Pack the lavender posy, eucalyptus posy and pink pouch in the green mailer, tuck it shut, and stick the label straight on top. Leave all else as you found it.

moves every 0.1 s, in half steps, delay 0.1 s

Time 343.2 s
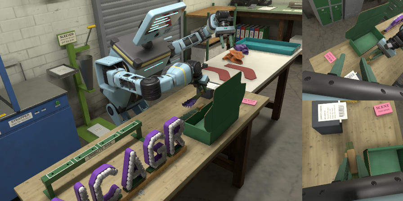C528 R570673594535588531579490440021e491629528 L609615625502573431400500497040e591619724

R559510406496502495500
R558512407496502495500
R556522411496502495500
R550534419495502497500
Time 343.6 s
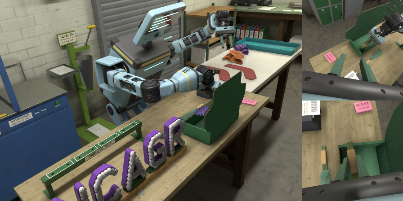C528 R583675574538588529578486439021e491633528 L609615625502572431400500497040e591619724

R533556446
R516574476
R505576493
R502566499499500498500
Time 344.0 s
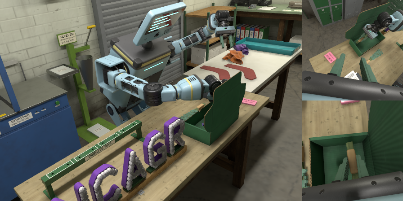C528 R591687561540588528578484439021e494639531 L609615625502573431400500497040e591619724

R500552500
R500538500499502498514
R500520500
R500506500500500500500
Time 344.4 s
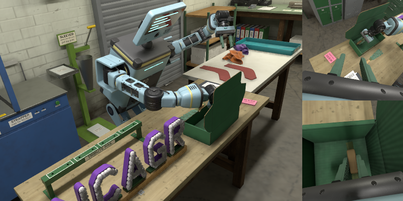C528 R591699561541587527577483439022e493646532 L609615625502572431400500497040e591619724

hold
hold
hold
R498472501
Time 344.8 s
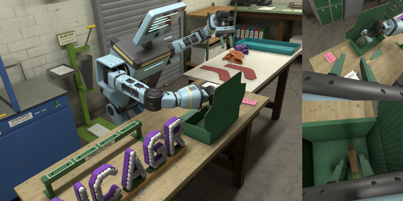C528 R591700561541587527577483439035e493646532 L609615625502572431400500497040e591619724

R497442500e499462490
R499418498
R494410502500500500515
R487410522503500500500
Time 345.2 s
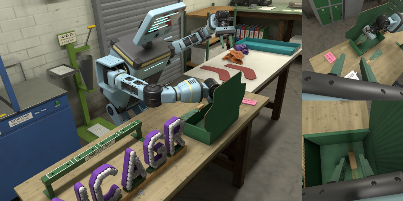C528 R591686561541587527577483439035e493639530 L609615625502572431400500497040e591620724

R476422543506502500500
R464448566508502501500
R454474585510500499500
R447494592510500499500
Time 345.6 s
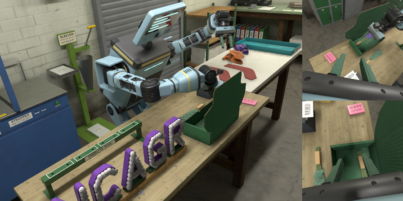C528 R584672572541586530577486437050e491631528 L609615625502572431400500497040e591619724

R442508590508502501500
R441518586506502500500
R443520579506500500500e492502494
R449520569
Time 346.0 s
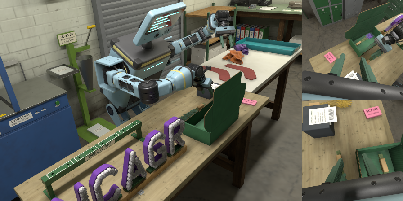C528 R572674592542584534576489436050e488632526 L609615625502572431400500497040e591619724

R454520560503500500500
R449528561506500500500
R446534553510502499500
R467538507517502499500
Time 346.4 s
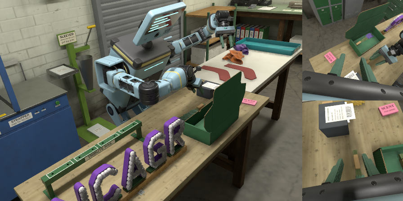C528 R560679605542583537575491435050e488634526 L609615625502572431400500497040e591619724

R494534458521504500500
R510524440518504500500
R514512449512502498500
R511506473e484504490
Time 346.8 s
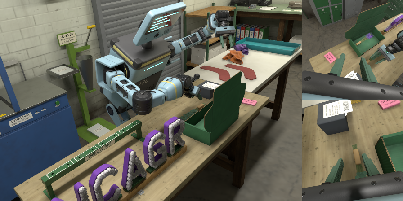C528 R559685598544577547573500432050e480643520 L609615625502573431400500497040e591619724

hold
R502500499
hold
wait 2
R505516506501500502500
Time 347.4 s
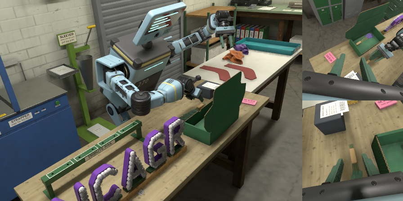C528 R560686596544576547573500432050e478643519 L609615625502572431400500497040e591619724

R510536512
R514548517500498500500
R514550520
R513544515
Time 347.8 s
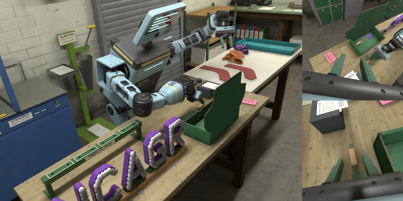C528 R562692598543576548574501433050e480647521 L609615625502573431400500497040e591619724

R510532512
R509526511
R508522509
R504514505
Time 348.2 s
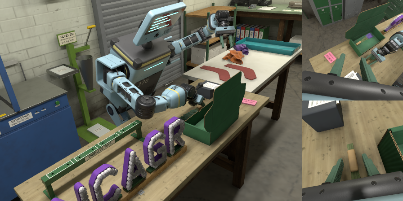C528 R564700601543576548574501433050e482652524 L609615625502573431400500497040e591619724

R501504502
hold
R500500500500500500497
hold
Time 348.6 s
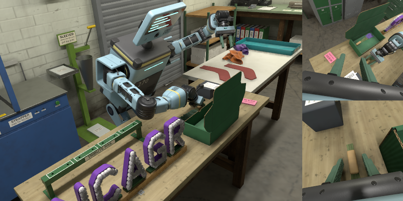C528 R565702602543576548574500433050e483653525 L609615625502572431400500497040e591619724

R500500500500500500497
R500500500500500500497
R500500500500500500497
R500500500500500500497
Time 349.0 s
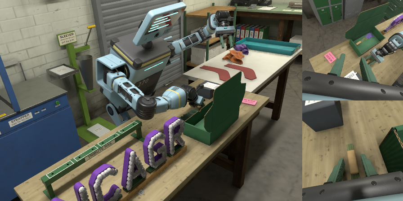C528 R565702602543576548574500433042e483653525 L609615625502572431400500497040e591619724

R500500500500500500497
R500500500500500500497
R500500500500500500497
R500500500500500500497
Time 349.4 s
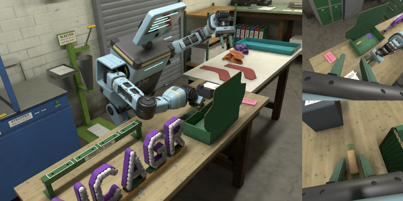C528 R565702602543576548574500433036e483653525 L609615625502572431400500497040e591619724

R500500500500500500497
R500500500500500500497
R500500500500500500497
R500500500500500500497
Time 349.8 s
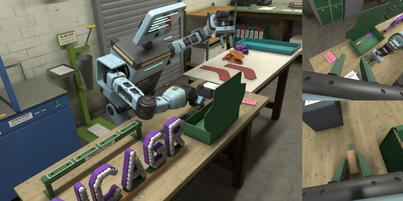C528 R565702602543576548574500433030e483653525 L609615625502572431400500497040e591619724

R500500500500500500497
R500500500500500500497
R500500500500500500497
R500500500500500500497
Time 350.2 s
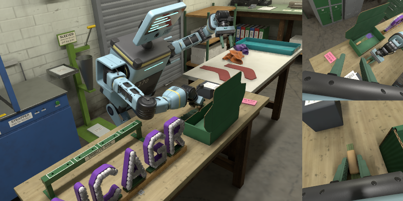C528 R565702602543576548574500433024e483653525 L609615625502572431400500497040e591619724

R500500500500500500497
R500500500500500500497
hold
R500500500500500500497
hold
R500500500500500500497
R500494500
R497472497e500478494
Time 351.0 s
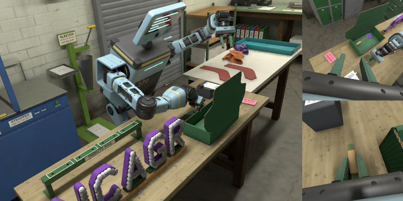C528 R565702602543576548574500433021e483653525 L609615625502572431400500497040e591619724

R496446495500500500497e501460489
R495426494e501454489
R492418494
R495424494
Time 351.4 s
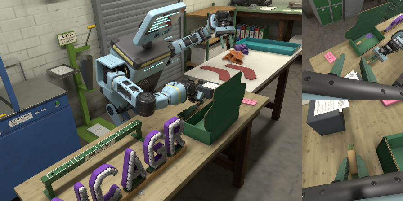C528 R564692601543576548574500433021e483646523 L609615625502573431400500497040e591620724

R496444495
R499470498
hold
R500500500
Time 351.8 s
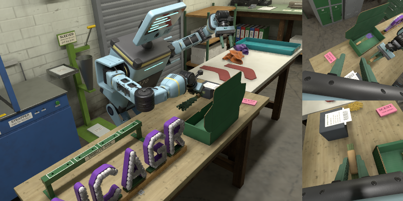C528 R563679600543576548574500433021e482640522 L609615625502572431400500497040e591619724

hold
R502498496
R515492480503502503500
R528486458506504508500
R539484438509506511500
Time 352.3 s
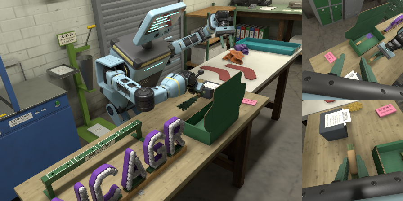C528 R565678598543576548574502432021e482640522 L609615625502572431400500497040e591619724

R548484423509506511500
R551490418508506509500
R550502416506506508500
R545522423505504509500
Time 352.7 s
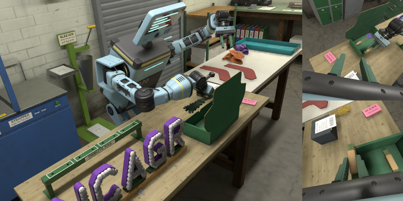C528 R575675582539576552570512430021e483641522 L609615625502572431400500497040e591619724

R538542437504502507500
R523560462503502503500
R509574482
R502570496
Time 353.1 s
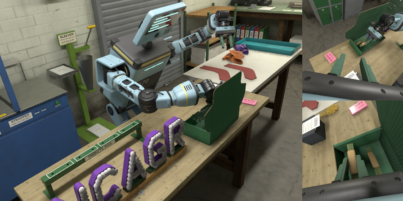C528 R583684569536576554568518429021e487646526 L609615625502573431400500497040e591619724

R500558500
R500544500
R500534500500500500514
R500518500
